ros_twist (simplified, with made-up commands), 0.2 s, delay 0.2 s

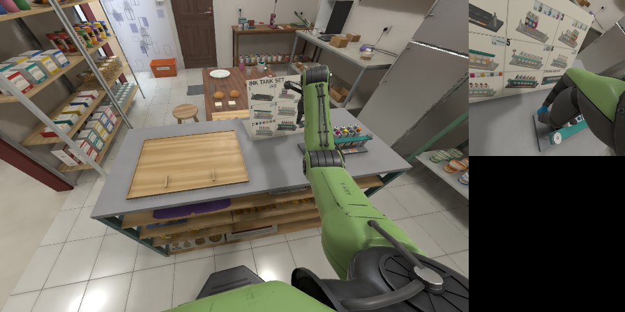R 641 -427 167, -13 6 -99, 71 -69 -14, 4, tips 15 32 125, 16 58 126, 7 44 65, -10 41 59. Base. Camera 127 -17 584, 65 -14 -75, -21 -98 0

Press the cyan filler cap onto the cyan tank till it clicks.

twist: {linear: {x: -0.075, y: -0.216, z: 0.006}, angular: {x: -0.11, y: -0.15, z: -0.61}}
gripper: {position: 0.000}
thumb: {thumb_x: 0.000, thumb_y: 0.000, thumb_z: 0.000}
index: {index_x: 0.000, index_y: 0.000, index_z: 0.000}
middle: {middle_x: 0.000, middle_y: 0.000, middle_z: 0.000}
ring: {ring_x: 0.000, ring_y: 0.000, ring_z: 0.000}
cmd_vel: {linear: {x: 0.000, y: 0.000}, angular: {z: 0.00}}
